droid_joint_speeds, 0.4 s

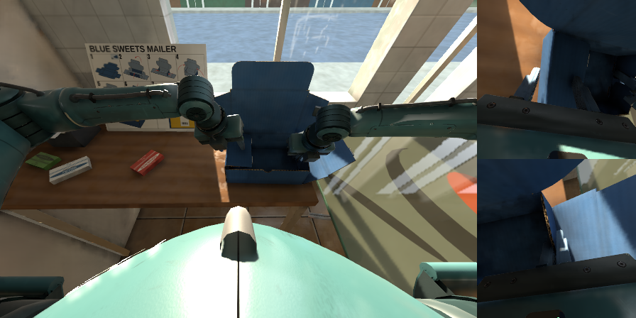R joints 103 50 -115 121 65 -66 78, 462 -195 25, 40 0 -92, 0 -100 0, 2. L joints 90 31 -89 115 71 -74 83, 448 21 84, 35 -26 -90, -12 -97 23, 57. Torso joints 270. Base. Head 0 49. Camera 107 0 415, 66 0 -75, 0 -100 0

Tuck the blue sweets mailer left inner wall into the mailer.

[0.00, 0.00, 0.00, 0.00, 0.00, 0.00, 0.00, 0.97, 0.00, -0.36, -0.22, -0.26, -0.15, -0.31, 0.17, 0.65, 0.000, 0.000, 0.000, 0.000, 0.00, 0.00]
